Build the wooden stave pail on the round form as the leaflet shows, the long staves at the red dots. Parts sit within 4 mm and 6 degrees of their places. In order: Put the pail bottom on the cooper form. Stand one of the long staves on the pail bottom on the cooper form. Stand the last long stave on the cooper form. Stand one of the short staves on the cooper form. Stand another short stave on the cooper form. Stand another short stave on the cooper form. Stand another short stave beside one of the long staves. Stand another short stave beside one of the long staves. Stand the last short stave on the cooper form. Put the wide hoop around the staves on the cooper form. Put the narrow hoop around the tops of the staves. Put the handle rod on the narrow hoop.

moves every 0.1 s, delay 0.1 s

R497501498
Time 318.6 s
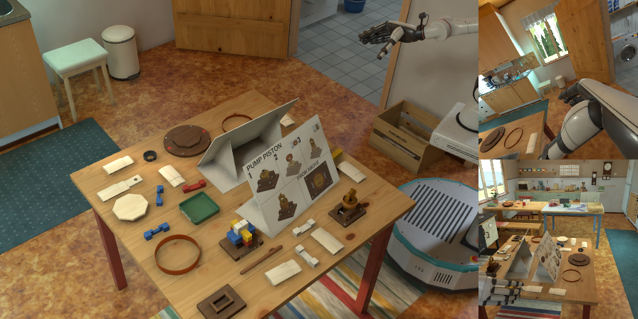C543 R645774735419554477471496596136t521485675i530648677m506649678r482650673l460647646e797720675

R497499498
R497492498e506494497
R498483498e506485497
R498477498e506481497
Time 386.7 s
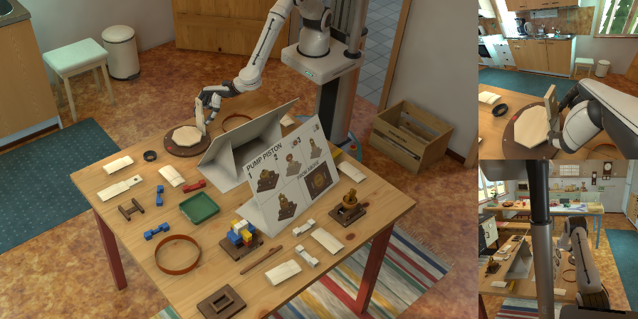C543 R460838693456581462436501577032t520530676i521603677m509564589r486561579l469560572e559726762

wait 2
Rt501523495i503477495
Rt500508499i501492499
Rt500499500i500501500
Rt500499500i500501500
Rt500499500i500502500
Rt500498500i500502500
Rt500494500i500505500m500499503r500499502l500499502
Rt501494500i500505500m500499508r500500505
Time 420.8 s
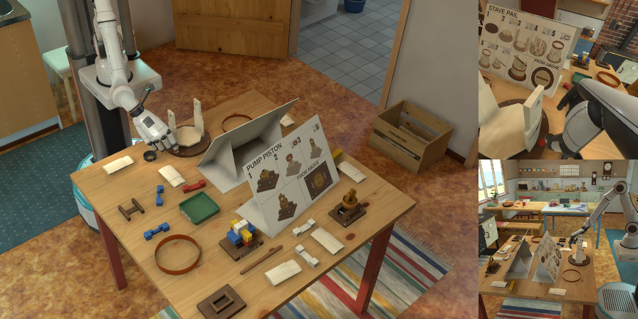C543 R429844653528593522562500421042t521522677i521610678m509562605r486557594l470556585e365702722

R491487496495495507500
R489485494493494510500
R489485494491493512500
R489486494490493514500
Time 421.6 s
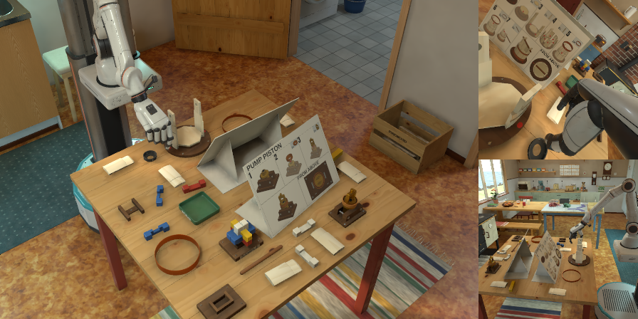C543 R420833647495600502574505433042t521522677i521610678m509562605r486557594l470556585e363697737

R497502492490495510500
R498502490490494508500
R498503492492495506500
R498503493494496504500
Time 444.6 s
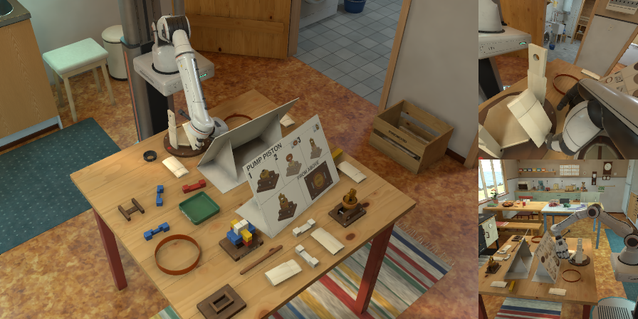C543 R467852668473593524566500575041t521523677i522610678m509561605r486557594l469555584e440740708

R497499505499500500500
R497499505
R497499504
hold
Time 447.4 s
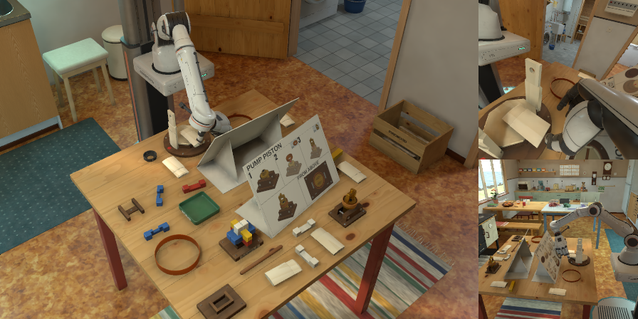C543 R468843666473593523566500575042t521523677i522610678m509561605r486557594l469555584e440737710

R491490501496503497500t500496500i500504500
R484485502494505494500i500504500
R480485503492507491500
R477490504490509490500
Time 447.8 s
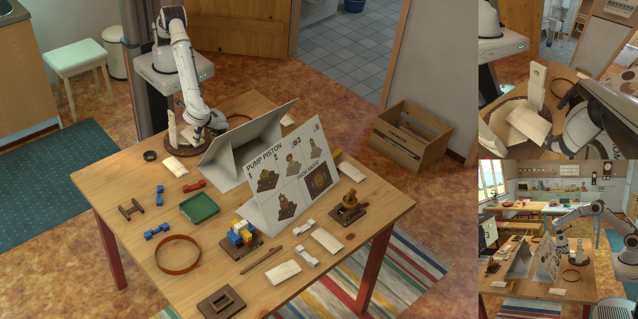C543 R465840666478596519569501572046t521520677i521613678m509561605r486557594l469555584e436730713

R477496504491509490500
R483503504493507492500
R490508504495504495500
R495509503498502497500
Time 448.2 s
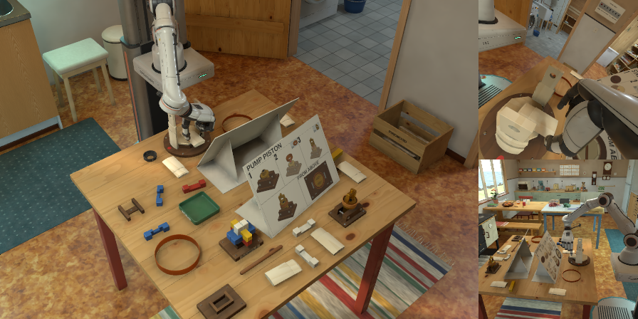C543 R457838667494600508578500562047t521519677i521614678m509561605r486557594l469555584e426718722

R498507502
R500504501
hold
hold
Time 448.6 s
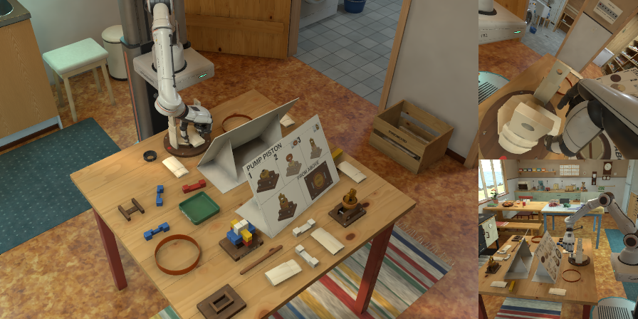C543 R456842667497600506579499561047t521519677i521614678m509561605r486557594l469555584e424718722

hold
R499500501
R499502501
R499504501
R500505501499500500500
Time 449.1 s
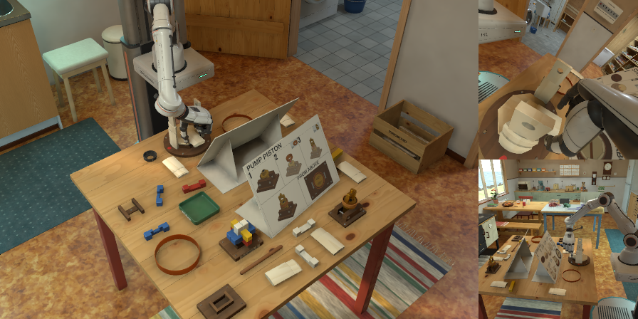C543 R456843667497600506579499561047t521519677i521614678m509561605r486557594l469555584e425718721

R500505501
R499505501
R499504501
R500504501
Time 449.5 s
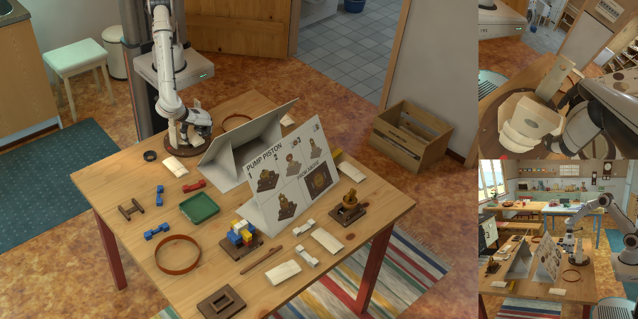C543 R456846667497600505579499561047t521519677i521614678m509561605r486557594l469555584e425719721

R500504501
R499504501
hold
hold
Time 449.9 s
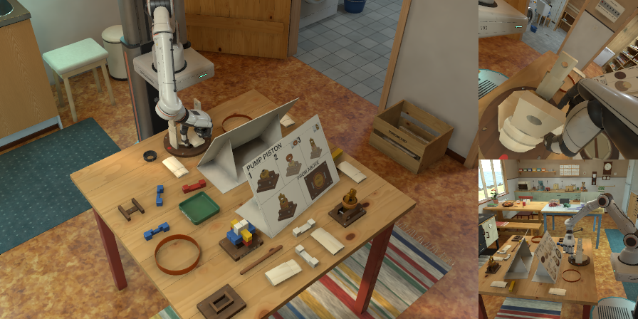C543 R455847667497600505579499561047t521519677i521614678m509561605r486557594l469555584e425720720

R500499501t501505500i500497500
Rt501511500i500491500
Rt500513500i500488500
Rt500511500i500488500
Rt500501500i500498500
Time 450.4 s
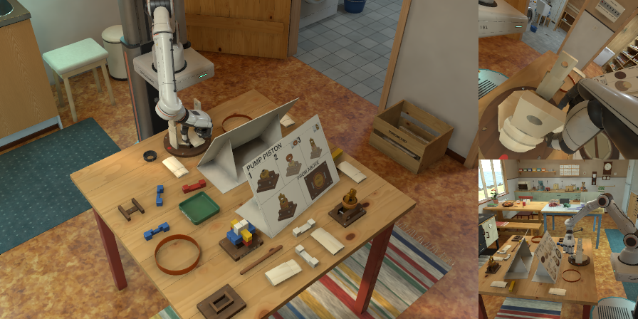C543 R456847667497600505579499561034t522528677i521606678m509561605r486557594l469555584e425720720

Rt501508498i501490498m500500497r500501497l501501498
Rt501517496i502482496m500499495r500500496l501501496
Rt501521495i502479495r500500496
Rt501524495i502478495m500500495r500500496l501501496
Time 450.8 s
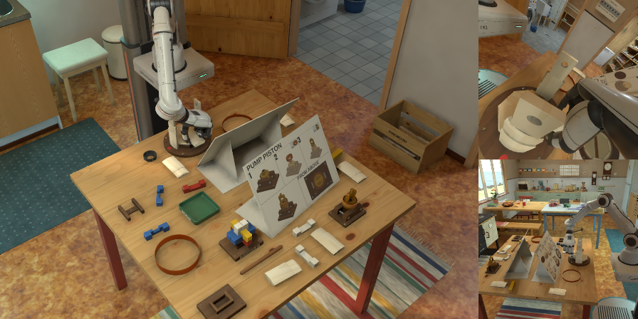C543 R456847667497600505579500561032t522529676i521603678m509561602r486557591l470556582e425720720

Ri503478495m500500495r500500496l501501497
Rr500500496l501501497
Rm500500496r499501496l500501497
Rm500500496r499501496l500501497
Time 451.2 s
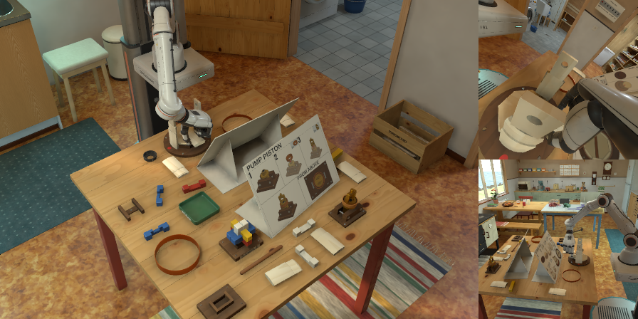C543 R456847667497600505579499561031t521530676i522603678m509561596r486557586l470557578e425720720

R500498501
R500495501t502523495m500501497r500501497l500501497
R500490500
R503485496
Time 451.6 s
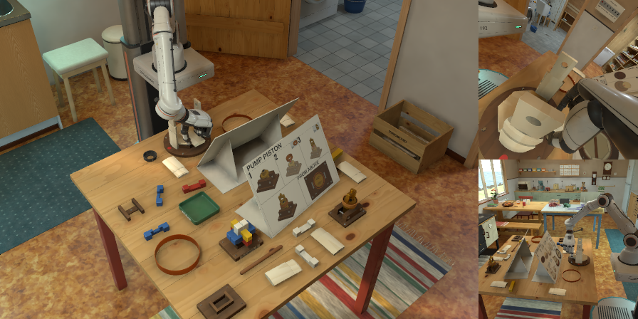C543 R456847667497600505579499561029t521531676i522602678m509561592r486558582l469559574e425720720

R506483493t500508499i500493499m500502498r500502498
R507485492t498484505i497514505m500500511r500499509l501497508
R505488494i497516505m500499511
R503494497
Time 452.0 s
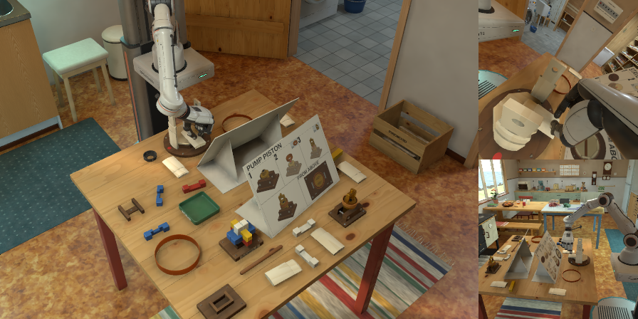C543 R458840664497600505579500561001t523551673i523584675m509562592r486558582l469558575e425719721

R500498500m499500503r500500503l500500502
Rm499500503r500500503l500500503
R500499501m500500503r500500503
Rt500495500i500505500m500501503r500500503
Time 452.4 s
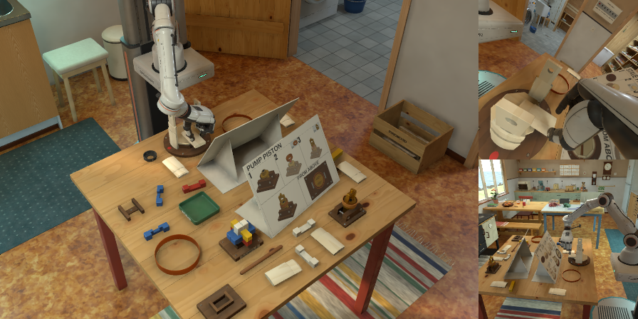C543 R458839663497600505579499561022t521536677i521597678m509561602r486557591l470556582e426719721

Rt500490500i500510500l500500501
Rt500485500i500515500
Rt500488500i500512500m500500501
hold
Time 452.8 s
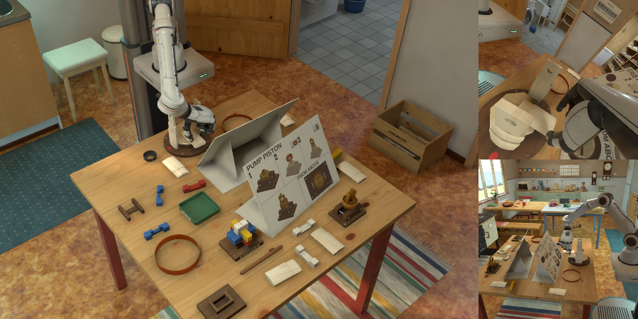C543 R459839663497600505579499561037t521526677i522607678m509562605r486557594l469556584e426719721

Rt500497500
hold
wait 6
R499500502
R498502503501500501500
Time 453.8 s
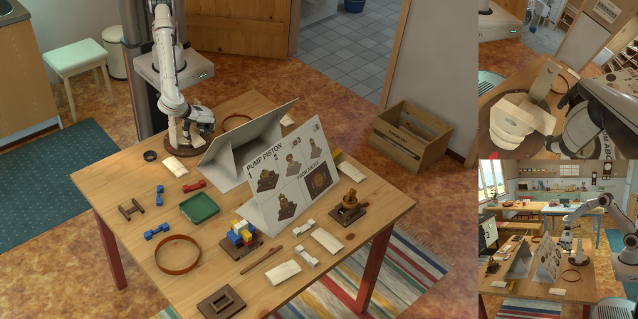C543 R459839663497600505579499561048t521519677i522614678m509562606r486557594l469556584e426719721

R496504504502501501500
R496505505502501501500
R495505506501501501500
R496506506502501502500
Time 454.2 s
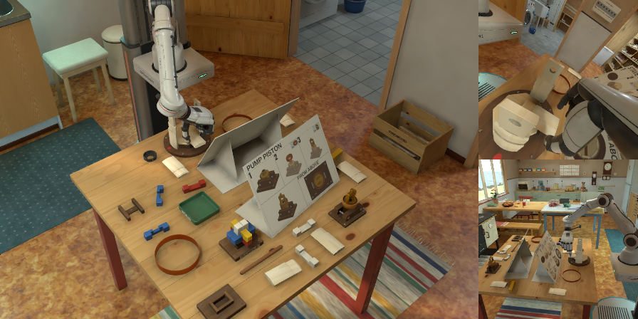C543 R457841665495600508580499560048t521519677i522614678m509562606r486557594l469556584e426720720

R496506506502501502500
R496505506502501501500
R496503505501501501500
hold
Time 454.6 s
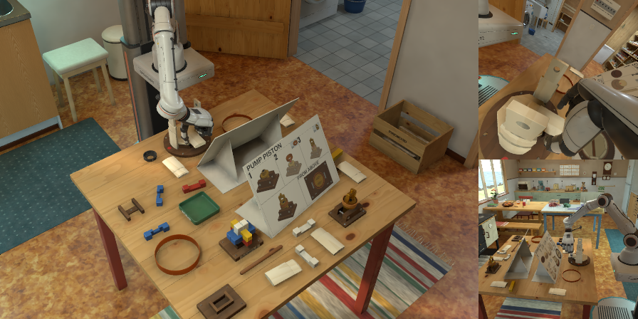C543 R456844667493599511581499559048t521519677i522614678m509562606r486557594l469556584e425721719

hold
R500499501
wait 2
R500501501
R499504501
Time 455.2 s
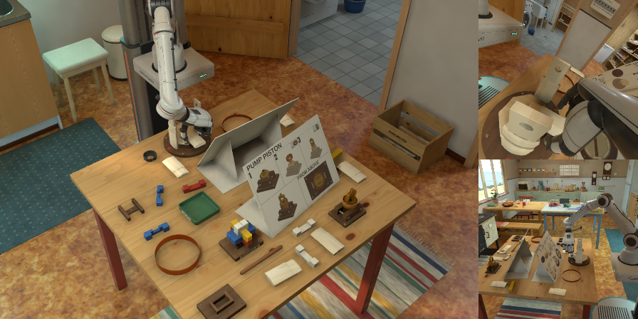C543 R455844668493599511581500559048t521519677i522614678m509562606r486557594l469556584e425720719

R499505501
R500505501
R500504501500500500500
R500504501
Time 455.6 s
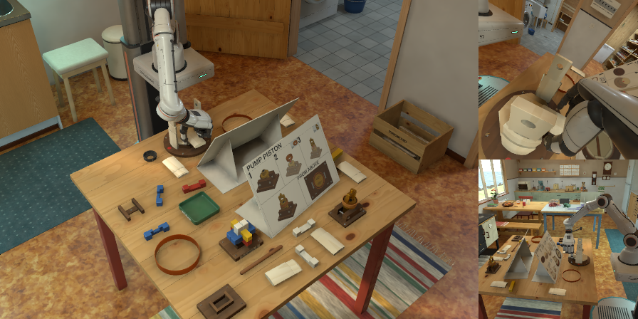C543 R455846668493599511581500558048t521519677i522614678m509562606r486557594l469556584e425721718

R499505501
R499504501
hold
R500499501
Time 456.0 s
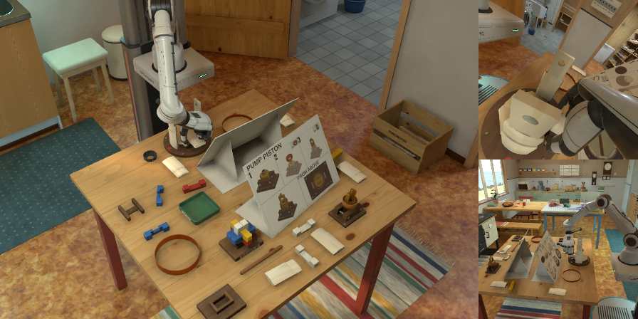C543 R455849668493599511581499559048t521519677i522614678m509562606r486557594l469556584e425723717

Rt500506500i500496500
Rt500512500i500490500
Rt500513500i500488500
Rt500511500i500488500
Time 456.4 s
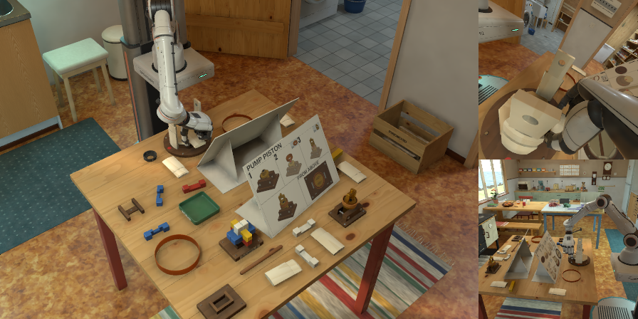C543 R455849668493599511581500559036t521527677i522607678m509562606r486557594l469556584e425723717

Rt500504499i500495499m500500499r500500499
Rt502515497i502484497m500500496r500500496l501500497
Rt502527493i503474493m500499495l501501496
Rt502530492i503472492m500500495r500500496
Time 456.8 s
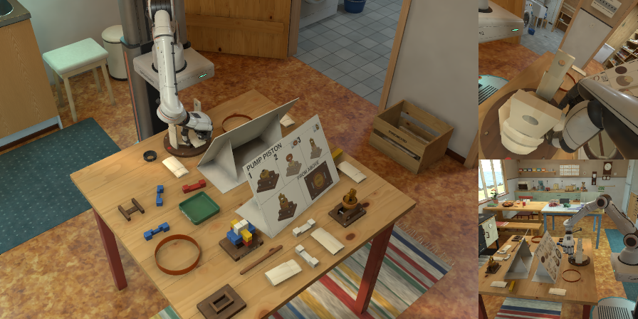C543 R455849668493599511581500559024t522535676i522598677m509562603r486557591l470556583e425723717

Rt501522494i502479494m500500496r500500496l501501496
Rt501510498i501491499m500500496r500500496
Rt500505500i500495501m500500496r500501496l500501497
Rt500501501i500500501m500500496r499501496l500501497
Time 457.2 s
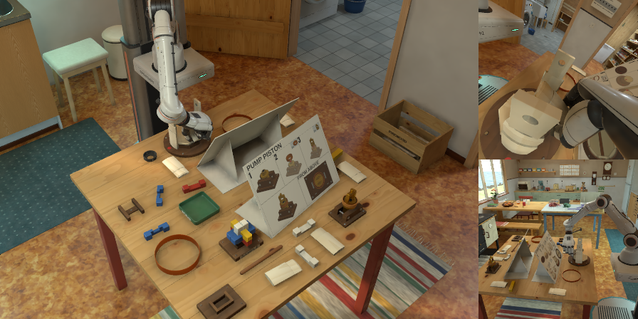C543 R455849668493599511581500559000t523550673i524582674m509561596r486557586l470557578e425723717

Rt499498501i499503501m500500496r499501496l500501497
Rt499494502i499507502m500500496r499501496l500501497
R501497500t500497502i499504502m500501497l500501497
R502494497500502499500t500498501m500502500r500502499l500500499
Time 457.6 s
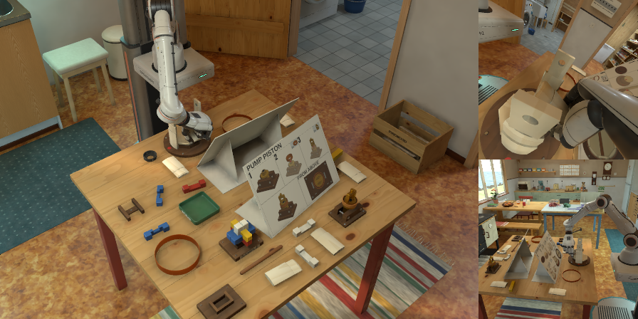C543 R455849668493599511581500559009t522545675i523589676m509562591r486558582l469559574e425723717

R503489492498505498500i499500500m500501503r500501502l501499502
R504485486496510496500t499500500m500500505r500500504l501498504
R505480478494515493500m500499506r500499505l501498505
R503476471492520492500t500499500i500500501m500499506r500499505l501499504
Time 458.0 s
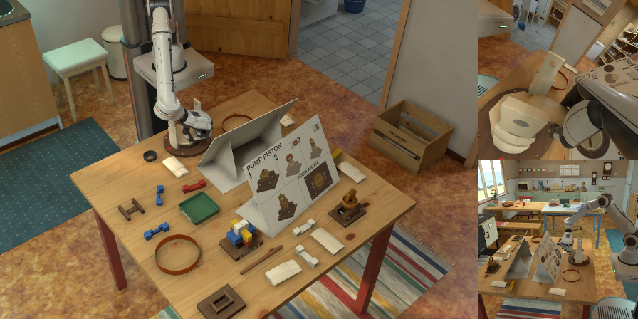C543 R457844662498600508587498549013t521543676i522591677m509562594r486559584l470557576e424721719

R498474466489524491500m499500505r500499504l501499503
R492473462487525490500m499500504r500500503l500499503
R482472460485525491500m500500504r500500503
R474475461483523494500i500499499m500500503l500500502
